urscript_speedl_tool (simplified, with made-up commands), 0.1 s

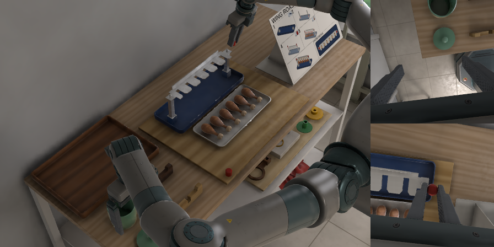R 154 1226 1632, -19 97 17, 66 0 75, 22. L -168 1173 788, 0 100 0, 66 0 75, 128. Base. Camera 1415, -2 72 69, 100 3 0

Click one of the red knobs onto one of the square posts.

right: speedl(in_tool([0.011, -0.049, 0.054, 0.09, 0.08, -0.24]), a=5)
right: rq_move(255)
left: speedl(in_tool([0.001, -0.003, 0.003, 0.00, 0.00, 0.00]), a=5)
left: rq_move(0)
set_base([0.000, 0.000, 0.00])
